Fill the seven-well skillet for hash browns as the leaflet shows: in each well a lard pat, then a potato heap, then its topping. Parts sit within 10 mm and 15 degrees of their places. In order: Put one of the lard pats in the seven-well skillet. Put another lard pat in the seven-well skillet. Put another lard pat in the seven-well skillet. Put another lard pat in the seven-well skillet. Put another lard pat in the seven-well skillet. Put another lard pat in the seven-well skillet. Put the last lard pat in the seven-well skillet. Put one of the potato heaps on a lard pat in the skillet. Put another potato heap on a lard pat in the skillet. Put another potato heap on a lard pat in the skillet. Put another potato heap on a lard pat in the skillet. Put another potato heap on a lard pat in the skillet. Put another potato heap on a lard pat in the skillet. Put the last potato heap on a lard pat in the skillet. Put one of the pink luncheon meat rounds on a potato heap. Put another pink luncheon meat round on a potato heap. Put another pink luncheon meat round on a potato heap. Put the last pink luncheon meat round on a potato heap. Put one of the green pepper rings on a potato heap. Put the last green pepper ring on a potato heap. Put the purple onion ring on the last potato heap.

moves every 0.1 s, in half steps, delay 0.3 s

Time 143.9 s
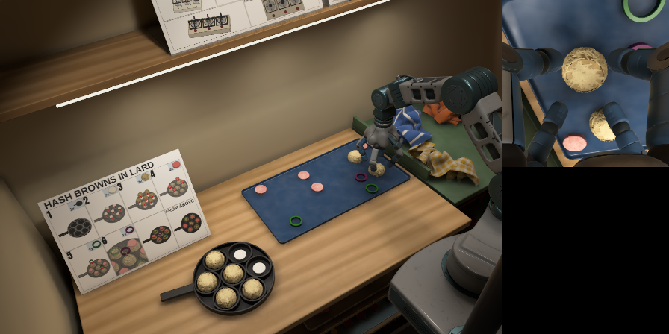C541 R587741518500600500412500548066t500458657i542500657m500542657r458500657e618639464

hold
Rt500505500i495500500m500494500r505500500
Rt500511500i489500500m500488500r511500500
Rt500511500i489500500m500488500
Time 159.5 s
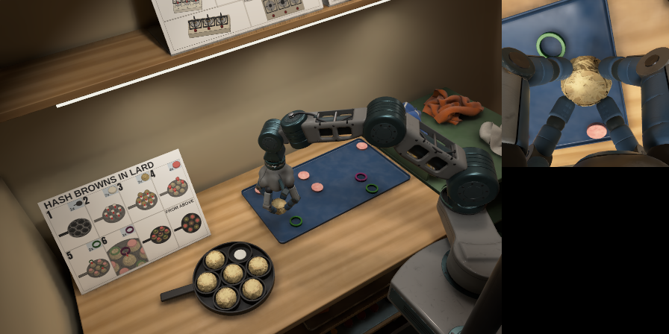C541 R495728462501600500415501553043t500470657i531500657m500531658r470500657e562646445

R426506428
R435510434501496502500
R450514447
R467518467
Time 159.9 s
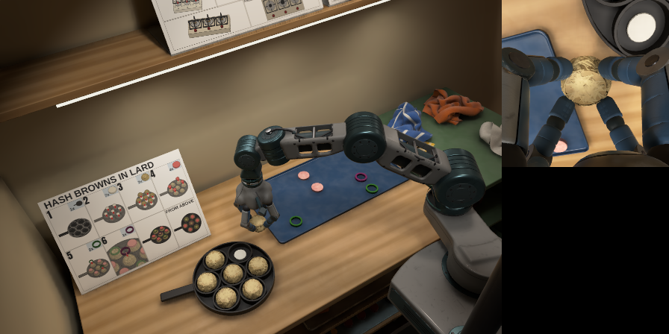C541 R478729446500600499414501550043t500470657i531500657m500531658r470500657e549651438

R479518481t500509497m501484494r513501494
R491510491
hold
hold
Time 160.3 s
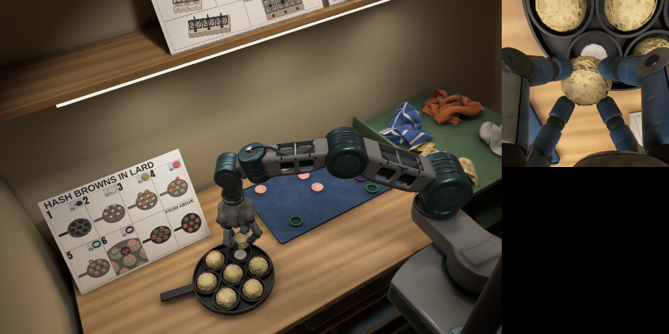C541 R467732435500600500413500549043t500470657i531500657m500531658r470500657e538655431

hold
R496516498
R495532496
R496538498
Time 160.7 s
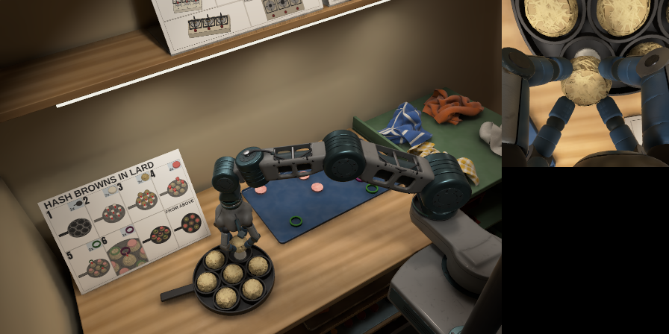C541 R466733434500600500413500549043t500470657i531500657m500531658r470500657e537656430

R500534500
R503526500
R500516500t500507498i489501496m501488496r510501497
Rt500502499i496500499m500496499r503500499
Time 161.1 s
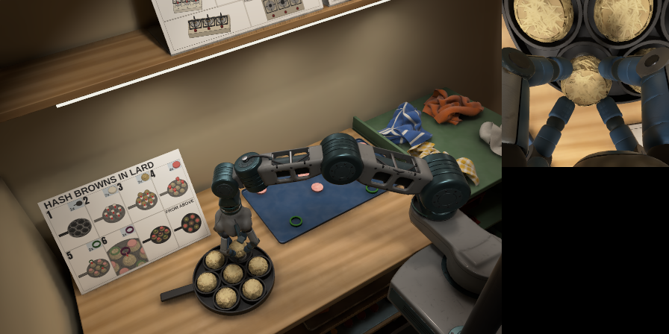C541 R465738433500600500413500549043t500470657i531500657m500531658r470500657e536658430

Rt500499500i501500500m500501500r499500500
Rt500497500i503500500m500503500r497500500
Rt500495500i505500500m500505500r495500500
Rt500495500i505500500m500505500r494500500
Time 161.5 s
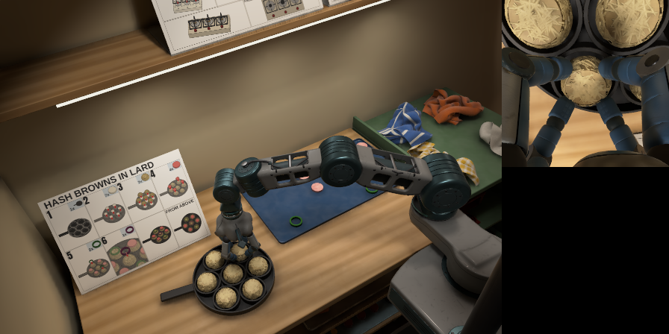C541 R465742433500600500413500549043t500469657i531500658m500532658r469500657e535660430

Rr496500500
hold
Rm500500499
hold
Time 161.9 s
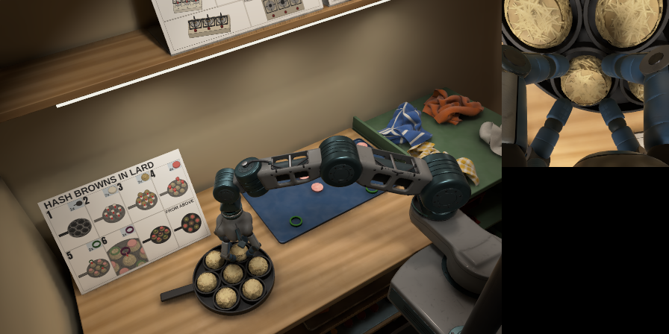C541 R465742433500600500413500549053t500464657i536500658m500536658r465500657e535660430

hold
R500488500e506504501
R501474502t500506500i493500499m500495500r505500500e506494501
R503456508t500512500i487500499m500489500r511500500e505484504
R504442519500498500500t500511500i488500500m500489500r511500500
R512440551500496500500t500502499i497500499m500497499r502500499
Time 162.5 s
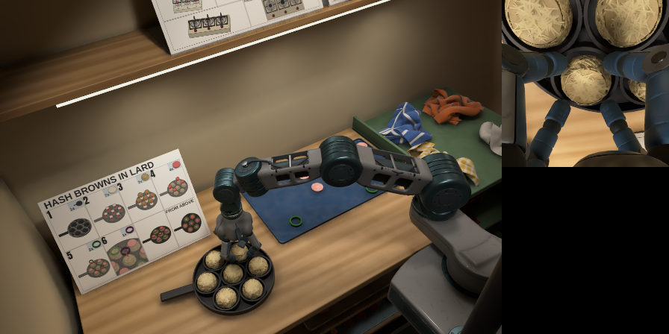C541 R465741433500600500413500549055t500463657i538500658m500537657r463500657e536660430

R520450582499494498500t500505498i492500498m500492498r507500498
R522466602499492498500t500502500i498500500m500499500r501500500
R523480607500490500500t500505499i493500498m500494498r507500498
R523490607502490499500t500506498i491500497m500491497r509500497
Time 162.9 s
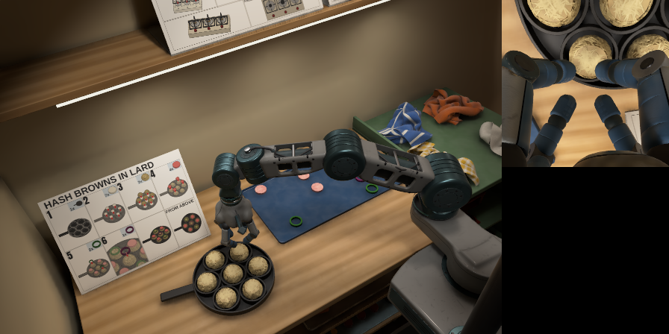C541 R466730438499600500412499547035t500473657i527500657m500528657r472500657e538656433

R521496608502490499500t500499501i501500501m500500501r500500501
R520500609500490500500t500500501i500500501m500500501r499500500e506522550
R520500609500492500500t500496502i505500503m500505503r494500503
R521500611500492500500t500498501i504500502r498500502
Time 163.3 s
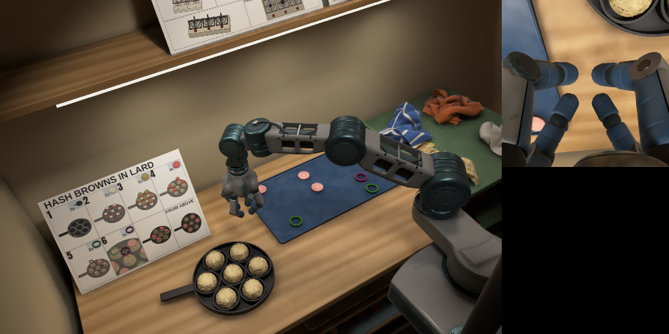C541 R471725461500600500409500541025t500478656i520500655m500522655r478500655e541654443

R517502606500490500500i503500501m500502501
R517508592503492500500
R513514572503494500500
R508514549502496503500e493512515
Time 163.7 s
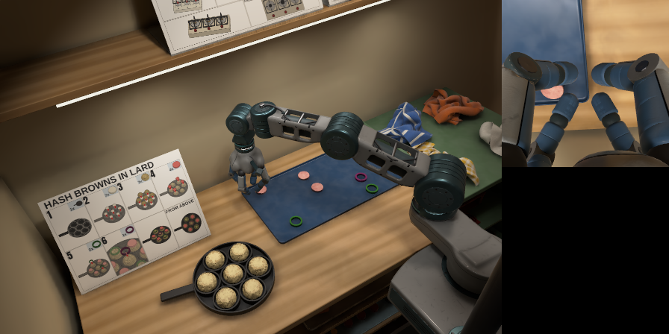C541 R476725484500600499406500535029t500476657i523500657m500524657r475500657e541659454

R503514532502498503500e499494506
R502506516504498502500e500494497
hold
hold
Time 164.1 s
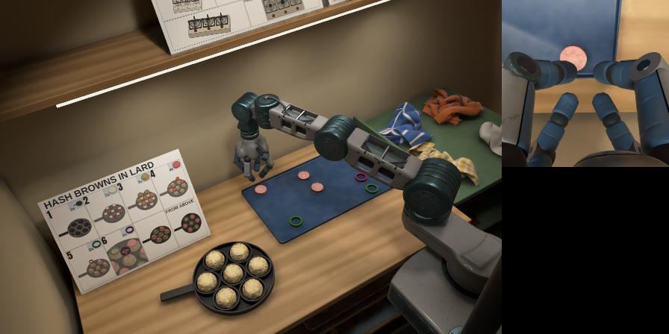C541 R478728500499600500405499530030t500475658i524500658m500524657r476500658e539665460

hold
hold
hold
R510520500499500498500
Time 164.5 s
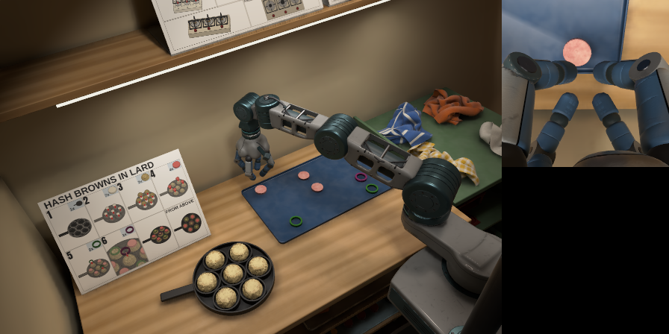C541 R479728503498600501404498529030t500475658i524500658m500524657r476500658e539665460

R517540503498500497500
R517554503
R510560500
R504556499
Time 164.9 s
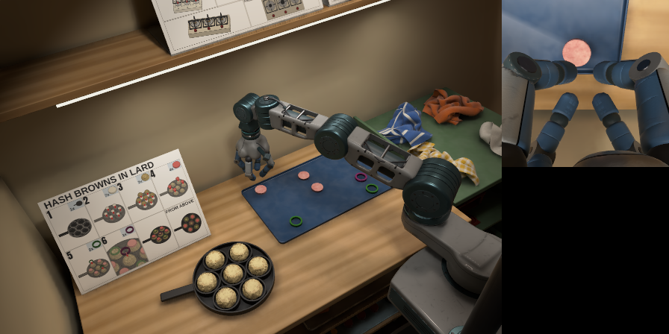C541 R479730502499600501404499529030t500475658i524500658m500524657r476500658e539664460

R503546500
R500530500
R500516500
R500506500
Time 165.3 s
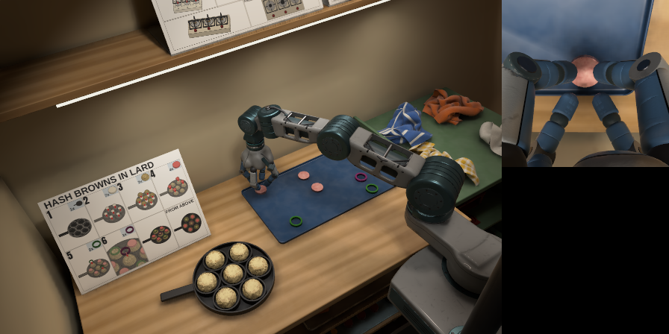C541 R482742503500600501404500529030t500475658i524500658m500524657r476500658e541667462

hold
hold
Rt500506500i495500500m500495500r505500500
hold
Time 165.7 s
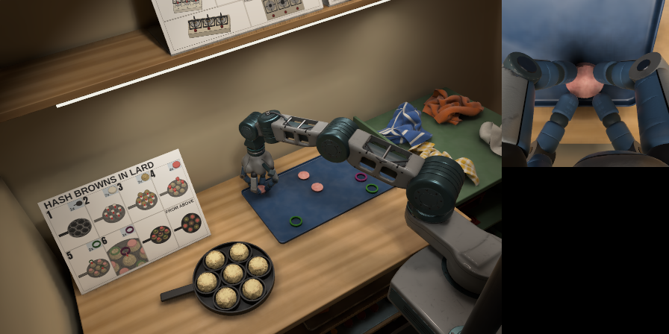C541 R482747503500600501404500529030t500475658i524500658m500524657r476500658e541669462

Rt500506500i495500500m500495500r505500500
Rt500506500i494500500m500495500r506500500
Rt500502499i498500499m500498499r502500499
Rt500505497i494500497m500494497r507500497
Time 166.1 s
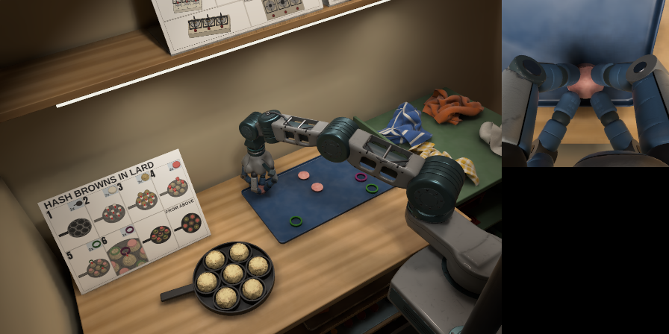C541 R482746503500600501404500529022t500480658i521500658m500521658r479500658e541669462

Rt500506496i491500495m500491495r509500495
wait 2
R500492500
R500480500
R499460498
R497444490
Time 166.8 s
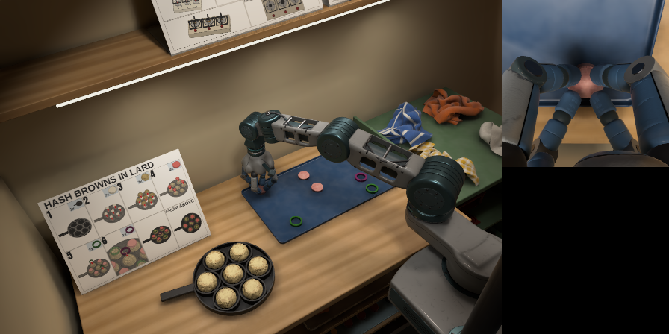C541 R482746503500600501404500529021t500481658i520500658m500521658r480500658e541669462

R493432466e505464484
R488432439
R482446417
R478464405
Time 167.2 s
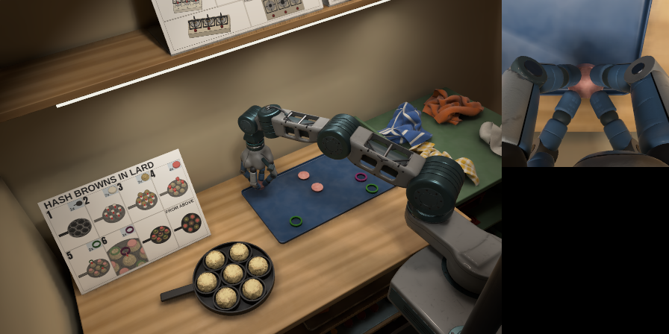C541 R481739502500600501404499529021t500481658i520500658m500521658r480500658e541665461

R476482399
R476492399
R476498399497500500500
R477500396
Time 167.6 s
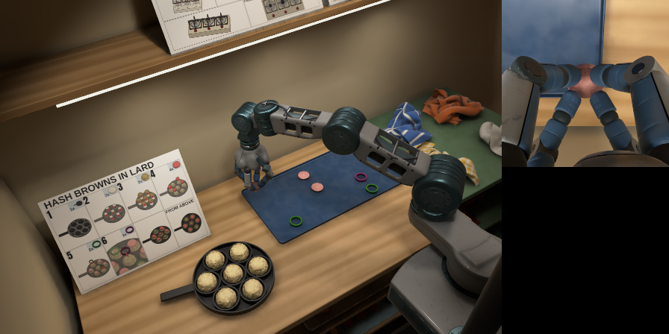C541 R478727486500600501404499529021t500481658i520500658m500521658r480500658e543655454

R477500396
R477500396
R475500397e486498453
R476500399e484504455
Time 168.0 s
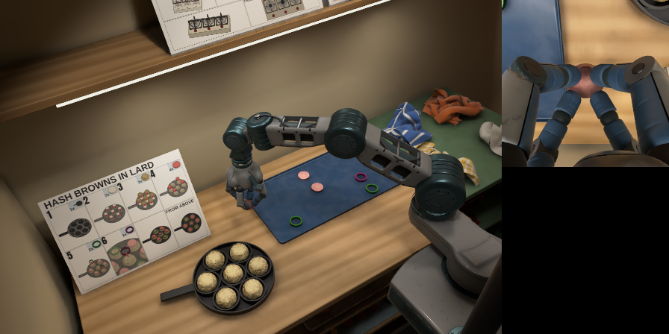C541 R473726464500600500404500529021t500481658i520500658m500521658r480500658e541650443

R475500397
R475498397
R477500396
R478500398
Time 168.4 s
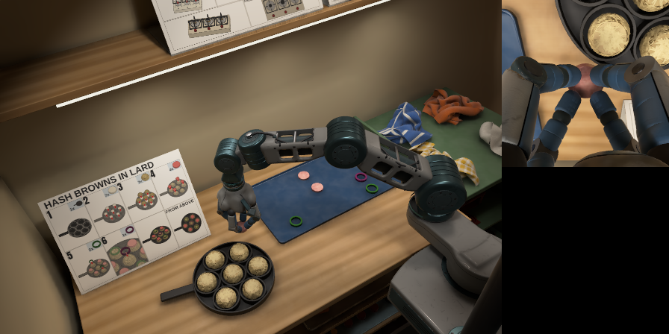C541 R467726441500600500404500529021t500481658i520500658m500521658r480500658e538649433

R476500399
R475502400
R480506411
R485510427
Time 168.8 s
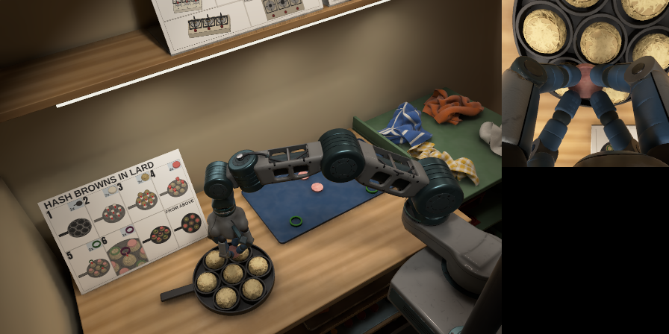C541 R462726419500600500404500529021t500481658i520500658m500521658r480500658e533649422

R489512451
R492512471
R496506488
R500502497
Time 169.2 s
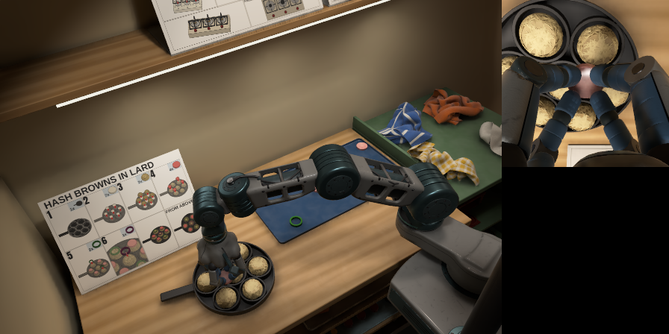C541 R458728400500600500404500529021t500481658i520500658m500521658r480500658e528652411

Re500508503
hold
hold
R499512498
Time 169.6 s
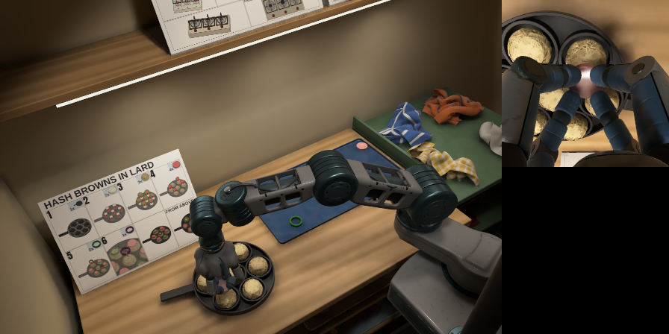C541 R457729396500600500404500529021t500481658i520500658m500521658r480500658e527653409

R499524498
R499530498
R502526499
R502520499
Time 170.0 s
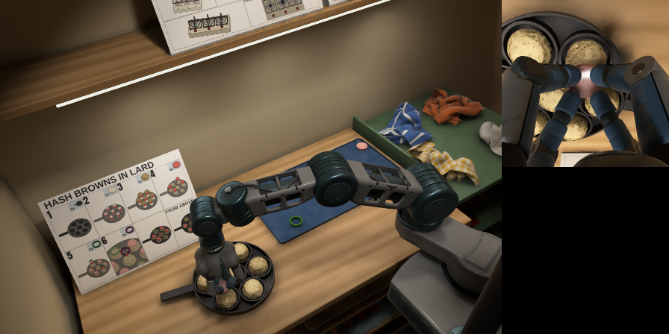C541 R457730396500600500404500529021t500481658i520500658m500521658r480500658e527654409

R500514500i492500496
Rt500503498i495500497m500494497r506500497
Rt500498499i500500499m500500499r500500499
Rt500495500i504500500m500503500r496500500
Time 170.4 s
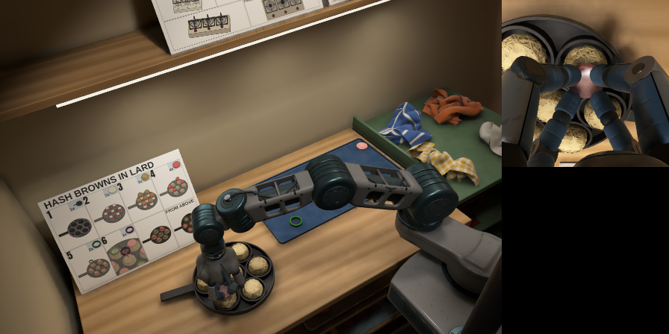C541 R457736395500600500404500529021t500481658i520500658m500521658r480500658e526656409

Ri505500500m500504500r495500500
Rr496500500
Ri502500500
hold
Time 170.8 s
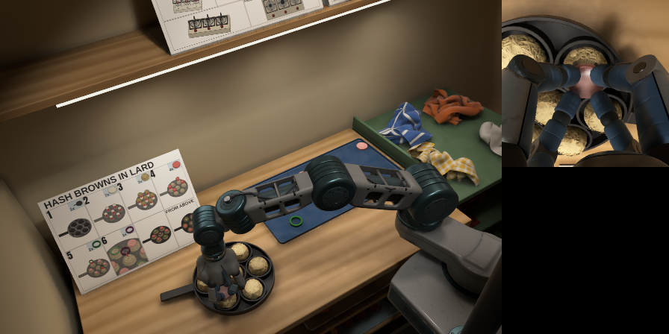C541 R456737395500600500404500529023t500479657i521500657m500521657r479500657e526656409

hold
R500488500
R502474503
R509460513
R521454529
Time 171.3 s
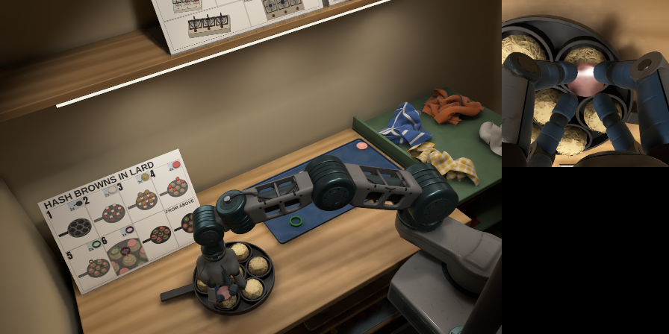C541 R456737395500600500404500529030t500476658i525500657m500525657r475500657e526656409

R539462554
R554474575
R559484586
R559490585
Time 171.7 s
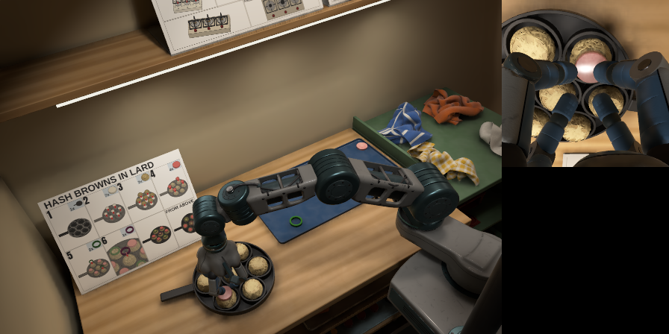C541 R458729398500600500404500529030t500476658i525500657m500525657r475500657e529652411

R558496584e554478550
R559498585e555484549
R560500587
R559500585
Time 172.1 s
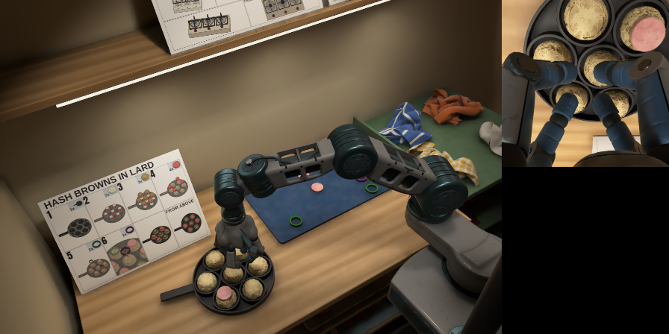C541 R470725415499600500404499529030t500476658i525500657m500525657r475500657e541644422

R559500585
R559500585
R559498585
R559500585
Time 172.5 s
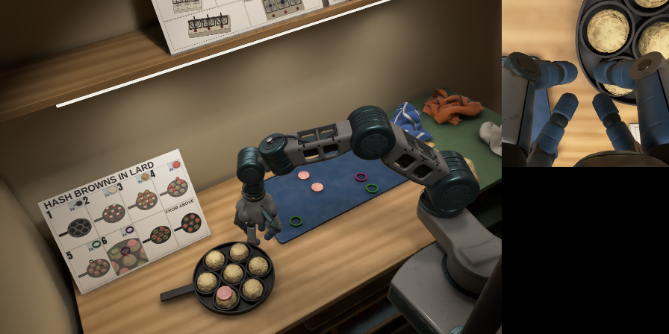C541 R483725434499600500404499529030t500476658i525500657m500525657r475500657e553640432

R558500587
R558500587
R558500587e543500536
R558500587
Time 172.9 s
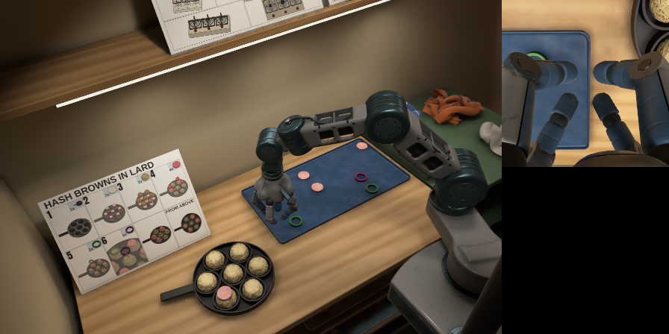C541 R496725452500600500404500529030t500476658i525500657m500525657r475500657e564636440

R558500587
R558500587
R558500587
R556500585
